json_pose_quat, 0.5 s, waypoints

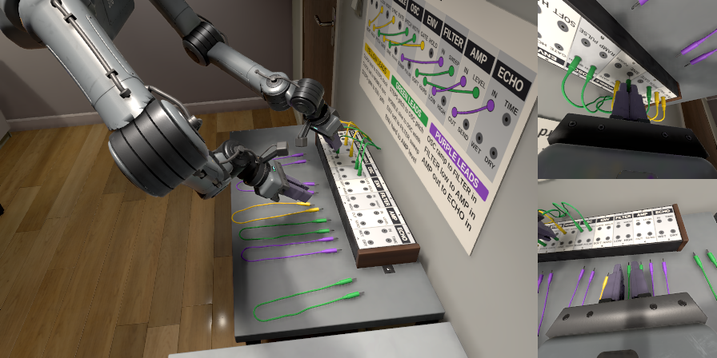R 445 -197 119, 78 9 -62, 12 -99 0, 16. L 570 17 104, 43 23 -87, -53 85 -4, 5. Base. Camera 337 -885 729, 3 78 -63, 100 -8 -5
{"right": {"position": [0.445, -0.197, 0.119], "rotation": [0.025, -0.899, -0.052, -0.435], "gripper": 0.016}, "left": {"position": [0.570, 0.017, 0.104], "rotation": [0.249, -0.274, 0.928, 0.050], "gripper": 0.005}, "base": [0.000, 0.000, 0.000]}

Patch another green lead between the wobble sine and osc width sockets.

{"right": {"position": [0.445, -0.198, 0.119]}, "left": {"position": [0.569, 0.017, 0.095], "rotation": [0.249, -0.273, 0.928, 0.050], "gripper": 0.000}}
